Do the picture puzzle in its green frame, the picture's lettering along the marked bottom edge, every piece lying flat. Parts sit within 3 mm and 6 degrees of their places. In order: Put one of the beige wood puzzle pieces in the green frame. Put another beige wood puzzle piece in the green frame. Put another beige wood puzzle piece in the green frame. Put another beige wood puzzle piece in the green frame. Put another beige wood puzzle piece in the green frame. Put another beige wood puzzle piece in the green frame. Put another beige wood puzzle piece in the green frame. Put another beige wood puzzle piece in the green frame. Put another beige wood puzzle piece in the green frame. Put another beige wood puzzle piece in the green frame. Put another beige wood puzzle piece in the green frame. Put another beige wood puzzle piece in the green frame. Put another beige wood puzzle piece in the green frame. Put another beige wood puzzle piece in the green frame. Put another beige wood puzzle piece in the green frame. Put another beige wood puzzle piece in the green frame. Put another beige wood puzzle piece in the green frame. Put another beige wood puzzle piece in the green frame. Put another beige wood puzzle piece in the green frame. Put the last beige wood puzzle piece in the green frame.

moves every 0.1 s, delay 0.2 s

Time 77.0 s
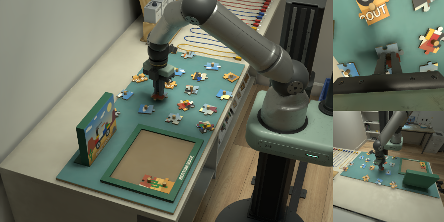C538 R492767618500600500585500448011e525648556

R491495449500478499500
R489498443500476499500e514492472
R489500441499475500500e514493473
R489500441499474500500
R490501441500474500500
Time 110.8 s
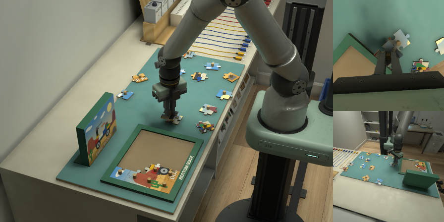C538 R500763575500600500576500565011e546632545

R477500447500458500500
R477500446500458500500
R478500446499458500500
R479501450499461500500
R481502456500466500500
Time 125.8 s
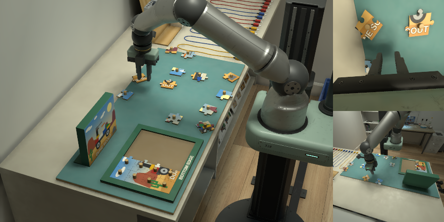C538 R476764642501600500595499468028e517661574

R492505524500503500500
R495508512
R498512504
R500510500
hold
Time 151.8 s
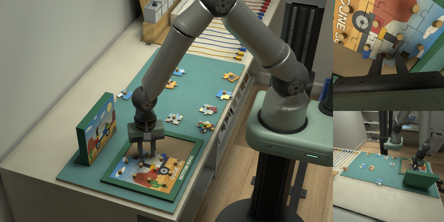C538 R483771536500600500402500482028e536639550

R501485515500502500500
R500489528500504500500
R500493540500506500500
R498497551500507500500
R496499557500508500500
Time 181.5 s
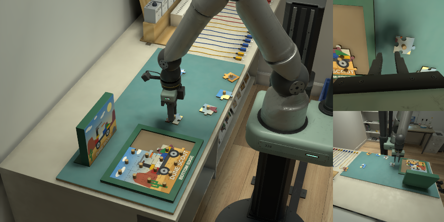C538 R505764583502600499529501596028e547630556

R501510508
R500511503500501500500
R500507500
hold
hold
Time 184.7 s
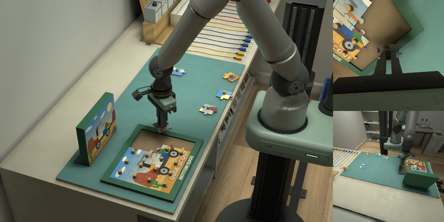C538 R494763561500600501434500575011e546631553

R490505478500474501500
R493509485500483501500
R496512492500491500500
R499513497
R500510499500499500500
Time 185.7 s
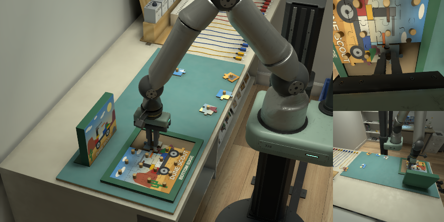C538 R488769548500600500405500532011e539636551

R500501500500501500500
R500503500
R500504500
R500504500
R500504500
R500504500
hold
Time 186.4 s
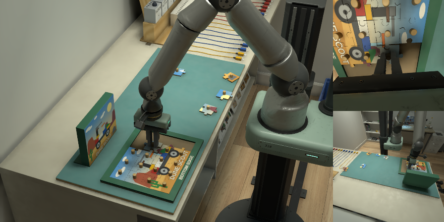C538 R488771548500600500405500532011e538637551

hold
R500500500500500500517
hold
hold
hold
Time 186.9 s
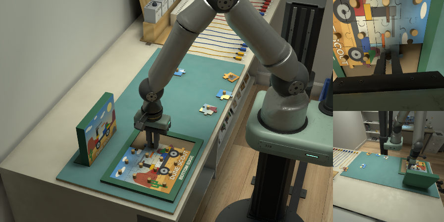C538 R488772548500600500405500532028e537637551

R500499500
R500493500
R500486501
R501484506500502500500
R503485514500505500500
R505489527500509500500
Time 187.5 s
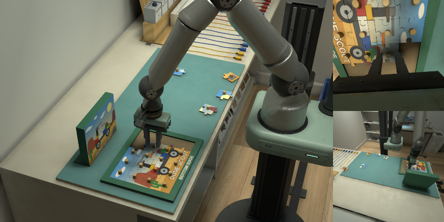C538 R488768548500600500406500533028e541635552

R508494540500512500500
R510497550500515500500
R511499555500518500500
R511500558500519500500
R511500558500518500500
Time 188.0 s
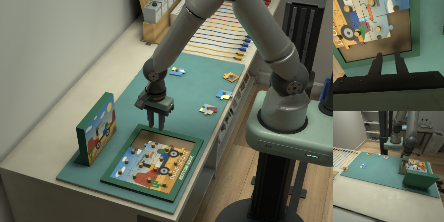C538 R492764569500600500415500553028e545632561

R512500558500518500500
R511500558500519500500
R511500558500519500500
R512500557500518500500
R512500558500518500500
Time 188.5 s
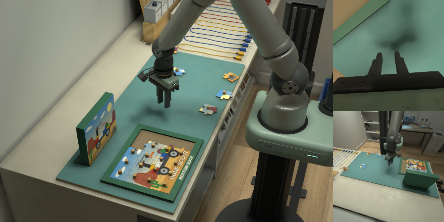C538 R498763602500600500440500580028e545633575

R511500558500518499500
R511500558501519500500
R511500558501519500500
R512500558500518500500
R511501557500518500500
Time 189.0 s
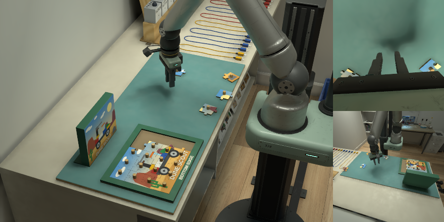C538 R504763634500600500472500596028e542638589

R510501551500516500500
R509502543501514500500
R506504531501510500500
R504506519500506500500
R501510508
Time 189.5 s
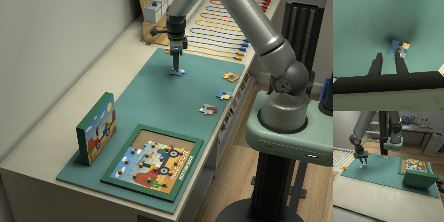C538 R510764662500600500503500600028e540647602

R500512502
hold
R500502500
hold
hold
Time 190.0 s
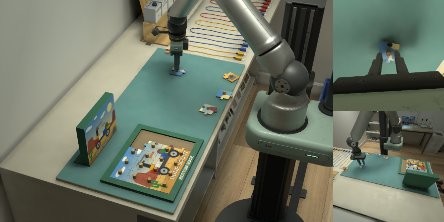C538 R510768665500600500506500600028e539650605

R500505500
R500511500
R500512500
R500508500
R500504500
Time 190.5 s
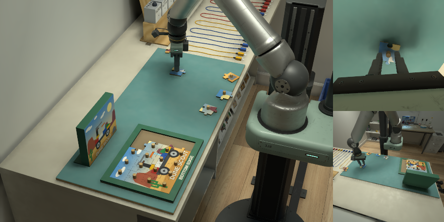C538 R510772665500600500506500600028e538652606

hold
hold
hold
R500500500500500500473
hold
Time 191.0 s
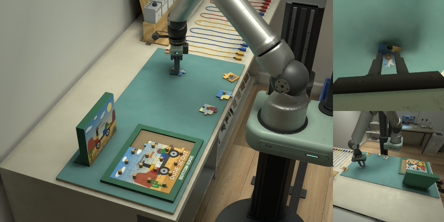C538 R510773665500600500506500600028e538652606

hold
hold
R500496500
R500489500
R499483496500502500500
R497479491500504500500
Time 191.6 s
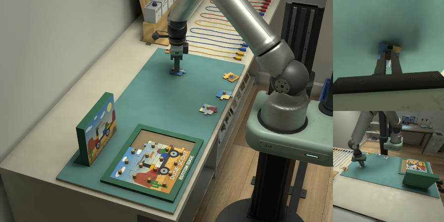C538 R510772665500600500506500600011e538651606

R494481481500508500500e499486477
R490487468500513500500
R486493456500517500500
R485497449500521499500
R483499445500523499500
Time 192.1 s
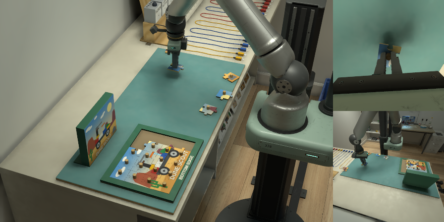C538 R506763654500600500522500598011e538643592

R482500445500522500500
R483500445500522500500
R483500445500523500500
R483500444499523500500
R483501445499523500500
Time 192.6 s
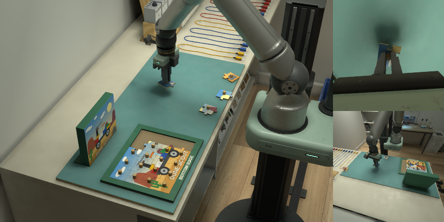C538 R497763623500600500561500579011e535639570

R483501445500523500500
R483500444500523500500
R483500444500523500500
R483500445500523500500
R483500445500522500500
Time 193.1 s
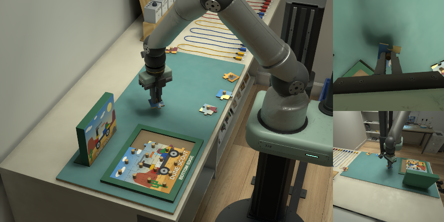C538 R488763592500600500589500545011e536639548

R482500444499523500500
R483501448499522500500
R486502454500519500500
R489505464500515501500
R492510476500510501500
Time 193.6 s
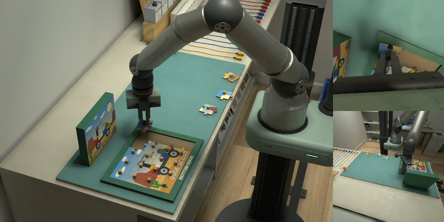C538 R479763562501600500600499504011e538644528

R496512488500505500500
R499513496
R500510499
R500505500
hold
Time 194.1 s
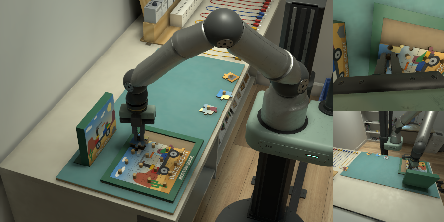C538 R476769553500600500600500491011e535648523

hold
hold
R500500500500501500500
R500502499
R500504499
R500504500
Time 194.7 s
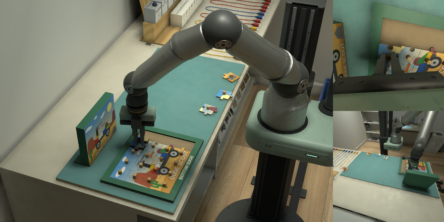C538 R476770552500600500599500490011e535649523

R500504500
R500505500
R500500500
hold
hold
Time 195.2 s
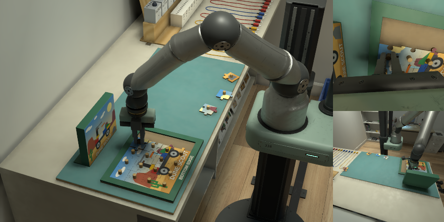C538 R476771552500600500599500490011e535649523

hold
hold
hold
R500498500
R500496500
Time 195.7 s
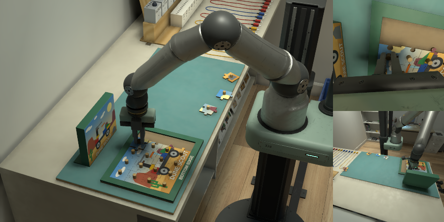C538 R476771552500600500599500490011e535649523

hold
R500499500
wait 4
R500501500
R500503500
R500504500
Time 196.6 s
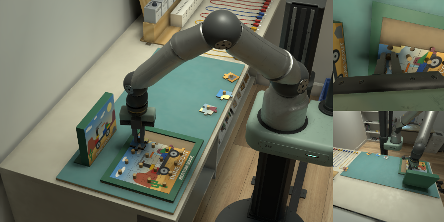C538 R476769552500600500599500490011e535649523

R500503500
R500503500
R500505500
hold
R500500500
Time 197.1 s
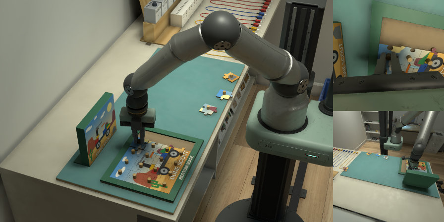C538 R476771552500600500599500490011e534650523

hold
R500500500
hold
hold
hold
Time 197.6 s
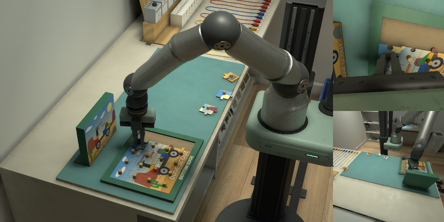C538 R476771552500600500599500490011e535649523

R500498500
R500496500
R500496500
hold
hold
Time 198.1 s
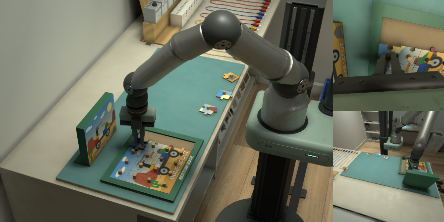C538 R476769552500600500599500490011e535649523

hold
R500501500
R500501501
R500502501
R500503501
R500504500
R500504500
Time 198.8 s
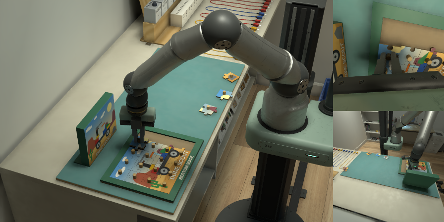C538 R476770553500600500599500490011e535649523

R500503500
R500503500
R500503500
hold
hold
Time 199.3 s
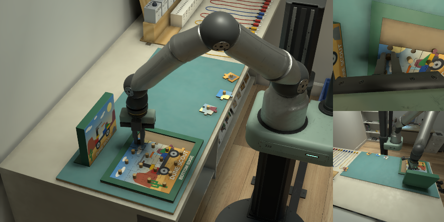C538 R476772553500600500599500490011e534650523

R500500500500501500517
hold
R500500500500500500500
hold
R500496500
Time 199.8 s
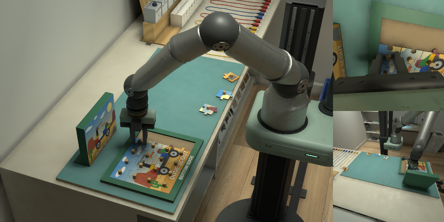C538 R476772553500600500599500489028e534650523

R500489500
R503485502
R507485507
R514487516
R522490526
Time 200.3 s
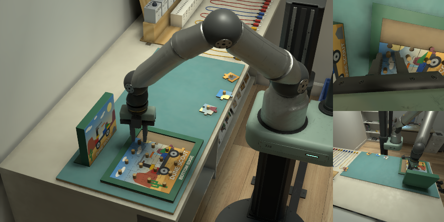C538 R477767553500600500599500489028e537646524

R531495535
R537498541500501500500
R539500544
R539500545
R539500545500501499500
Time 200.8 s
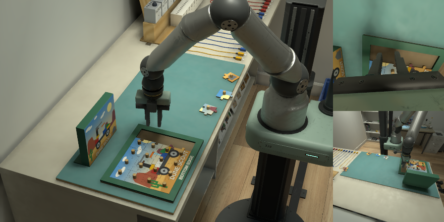C538 R493764571499600500599501488028e542637536

R540500545
R540500545
R540500545501501500500
R540500545
R540500545500501500500
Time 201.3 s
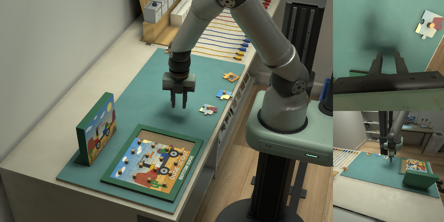C538 R515764597500600500599500487028e545632554

R540500545
R540500544500501499500
R540500544
R539500545
R539500545501501500500
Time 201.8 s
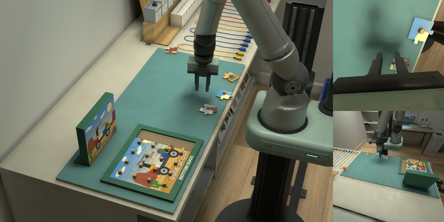C538 R537764622500600500599500486028e548631574

R539500545
R538501542500501500500
R534501537
R526503529
R517505519
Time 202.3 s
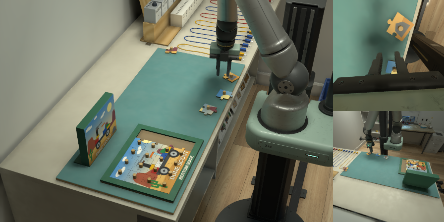C538 R558764647499600500599501484028e551635593

R508508510501501499500
R503511503
R500510501500500500500
R500505500
hold
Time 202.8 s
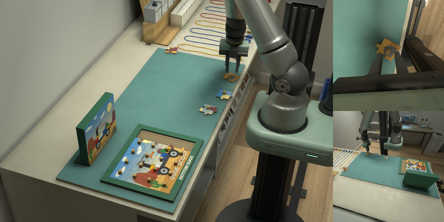C538 R565768654500600500599500483028e550638601

hold
hold
R500505500
R500510500
R500510500
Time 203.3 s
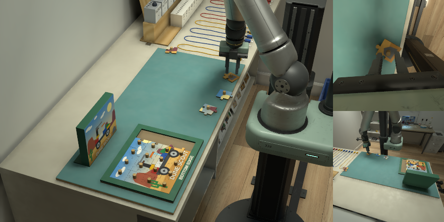C538 R565770654500600500599500484028e550639601

R500508500
R500505500
hold
hold
R500500500500500500473
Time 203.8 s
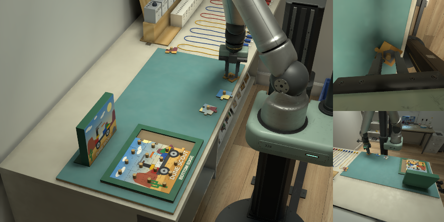C538 R565773654500600500599500484028e550641604

hold
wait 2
R500499500
R500493500
R499486499
R496480495
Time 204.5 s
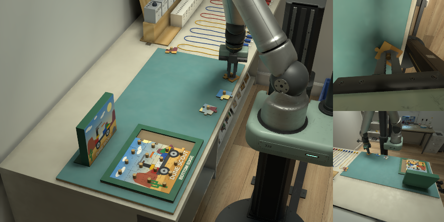C538 R565773654500600500599500484011e550640603

R491479489500499500500
R483484479500497500500
R476490470500495500500
R471496461500495499500
R468499456500494500500
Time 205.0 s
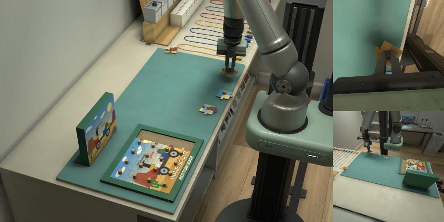C538 R559763647500600500599500487011e551633589

R467500453500494500500
R469500451499494500500
R470500450499494500500
R472500450500494500500
R473500449500494500500
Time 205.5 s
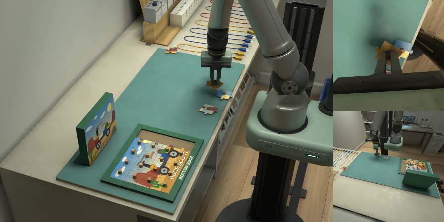C538 R542763621500600500600500498011e552628571

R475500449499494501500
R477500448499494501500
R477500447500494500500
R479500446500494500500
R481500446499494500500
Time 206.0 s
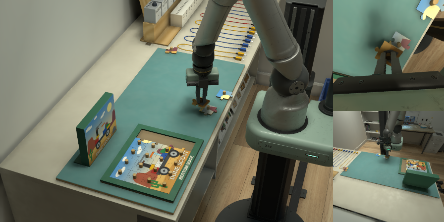C538 R528763592500600500600500510011e556626553

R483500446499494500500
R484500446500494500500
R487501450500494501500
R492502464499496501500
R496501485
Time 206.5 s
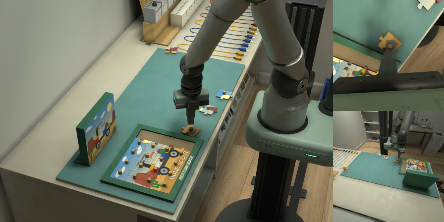C538 R518763562500600501598500521000e560627538

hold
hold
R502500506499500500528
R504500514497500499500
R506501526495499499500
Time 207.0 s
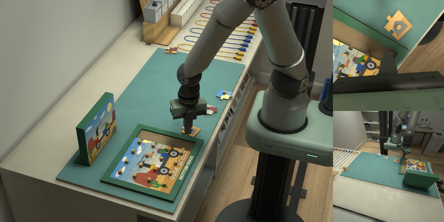C538 R517763556500600500597500524000e560627538

R509501534494499498500
R508501528494499498500
R505502518496499499500
R502507508
R500511502
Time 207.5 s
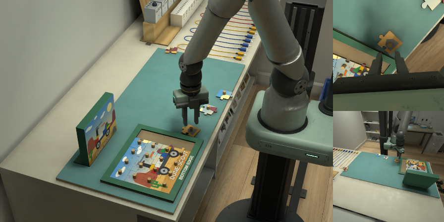C538 R521764570502600490597500525028e555627549

R500508500
hold
hold
hold
R500508500
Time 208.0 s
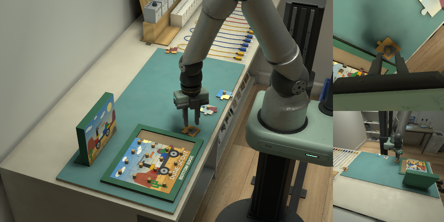C538 R521767571503599490597500525028e551628550

R499515500
R499515500
R500510500
hold
R500501500
